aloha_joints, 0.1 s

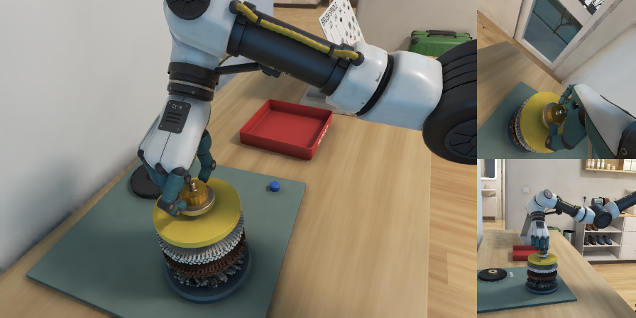R joints 50 26 61 55 -101 -69, 573 -355 949, 0 -1 -100, 39 92 -1, 28, tips 16 17 107, 16 77 107, 6 44 69, -10 40 61, -22 40 55. Torso joints 379. Base. Camera 484 -57 1250, 6 -78 -62, -100 -2 -6
[0.869, 0.449, 1.069, 0.952, -1.765, -1.208, 0.29, 0.016, 0.017, 0.107, 0.016, 0.077, 0.107, 0.006, 0.044, 0.069, -0.010, 0.040, 0.061, -0.022, 0.040, 0.055, 0.379, 0.000, 0.000, 0.000]

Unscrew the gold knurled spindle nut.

[0.705, 0.479, 1.327, 0.912, -1.609, -0.817, 0.28, 0.016, 0.017, 0.106, 0.016, 0.076, 0.107, 0.006, 0.044, 0.073, -0.010, 0.040, 0.063, -0.022, 0.040, 0.057, 0.379, 0.000, 0.000, 0.000]
